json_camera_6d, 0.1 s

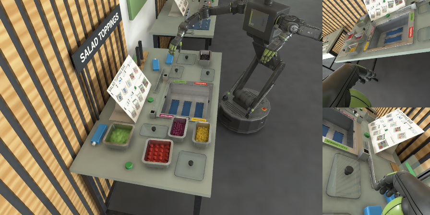R 128 -464 2051, -4 80 60, -64 44 -63, 72, tips 15 3 125, 21 90 125, 4 90 125, -12 91 122, -27 91 108. L 734 -338 1649, 5 73 68, 90 -32 29, 96, tips 15 12 123, 21 -106 124, 4 -106 125, -13 -107 122, -28 -104 102. Base. Camera 2019, -5 -73 -68
{"right": {"position": [0.128, -0.464, 2.051], "rotation": [0.765, 0.408, -0.499, -0.643, 0.436, -0.630], "gripper": 0.072, "thumb": [0.015, 0.003, 0.125], "index": [0.021, 0.090, 0.125], "middle": [0.004, 0.090, 0.125], "ring": [-0.012, 0.091, 0.122], "little": [-0.027, 0.091, 0.108]}, "left": {"position": [0.734, -0.338, 1.649], "rotation": [-0.431, -0.598, 0.676, 0.901, -0.324, 0.288], "gripper": 0.096, "thumb": [0.015, 0.012, 0.123], "index": [0.021, -0.106, 0.124], "middle": [0.004, -0.106, 0.125], "ring": [-0.013, -0.107, 0.122], "little": [-0.028, -0.104, 0.102]}, "base": [0.000, 0.000, 0.000]}

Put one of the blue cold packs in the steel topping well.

{"right": {"position": [0.128, -0.463, 2.051], "rotation": [0.765, 0.408, -0.498, -0.643, 0.437, -0.629], "gripper": 0.072, "thumb": [0.015, 0.004, 0.124], "index": [0.021, 0.090, 0.125], "middle": [0.004, 0.090, 0.125], "ring": [-0.012, 0.091, 0.122], "little": [-0.027, 0.093, 0.108]}, "left": {"position": [0.733, -0.338, 1.649], "rotation": [-0.431, -0.599, 0.675, 0.901, -0.324, 0.288], "gripper": 0.096, "thumb": [0.015, 0.012, 0.123], "index": [0.021, -0.106, 0.124], "middle": [0.004, -0.106, 0.125], "ring": [-0.013, -0.107, 0.122], "little": [-0.028, -0.104, 0.102]}, "base": [0.034, 0.037, -0.057]}
